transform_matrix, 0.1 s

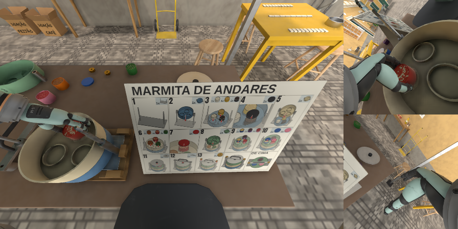R 400 -410 338, -1 0 -100, 99 17 -1, 81, tips 13 -10 103, 18 89 104, 3 90 105. L 358 300 103, 0 0 -100, -18 98 0, 48, tips 12 -7 104, 18 -68 105, 3 -68 105. Base. Head 0 43. Camera 220 0 435, 51 0 -86, 0 -100 0
right matrix: -0.166 0.986 -0.007 0.400 0.986 0.166 -0.001 -0.410 0.001 -0.007 -1.000 0.338; gripper: 0.081; thumb: 0.013 -0.010 0.103; index: 0.018 0.089 0.104; middle: 0.003 0.090 0.105
left matrix: -0.984 -0.177 -0.003 0.358 -0.177 0.984 -0.001 0.300 0.003 0.000 -1.000 0.103; gripper: 0.048; thumb: 0.012 -0.007 0.104; index: 0.018 -0.068 0.105; middle: 0.003 -0.068 0.105
base: 0.000 0.000 0.000
head: 0.000 0.750

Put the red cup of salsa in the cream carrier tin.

right matrix: -0.166 0.986 -0.007 0.400 0.986 0.166 0.001 -0.410 0.002 -0.007 -1.000 0.338
left matrix: -0.984 -0.176 -0.004 0.356 -0.176 0.984 -0.002 0.301 0.004 -0.001 -1.000 0.102; gripper: 0.032; thumb: 0.015 -0.023 0.102; index: 0.017 -0.059 0.104; middle: 0.004 -0.063 0.105
